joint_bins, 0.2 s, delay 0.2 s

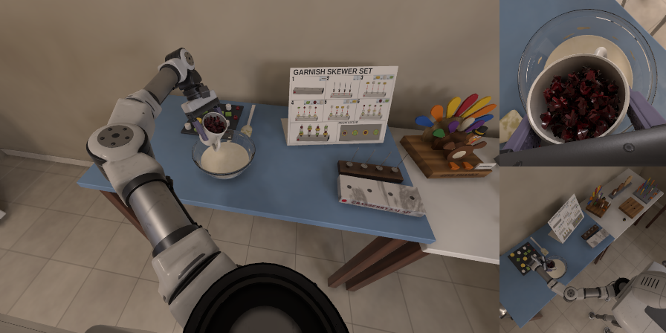R joints -57 97 94 57 57 104 116, 771 232 156, -23 -41 -88, -88 48 0, 80. Torso joints 679. Base. Head 10 49. Camera 247 14 607, 64 12 -76, 18 -98 0

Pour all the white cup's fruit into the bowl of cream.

128 128 128 128 128 128 128 172 128 128 128 128 128 128
